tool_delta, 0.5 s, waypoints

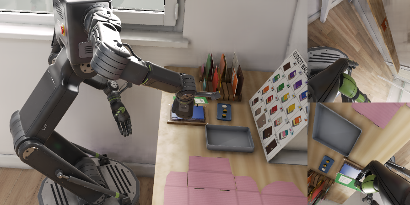R 161 720 1223, 18 26 95, -11 96 -25, 0, tips 15 41 124, 16 54 125, 6 45 63, -10 43 56, -22 42 51. L -113 1008 1490, 2 8 -100, -54 -84 -7, 96, tips 15 12 123, 21 -106 124, 4 -106 125, -13 -107 122, -28 -104 102. Base. Camera 1616, 2 51 86, 100 -3 0

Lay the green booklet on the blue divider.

R501538501504505502500t503512495i502488495m500500500r500500500l501499501 L500500500500500500500 B500500500
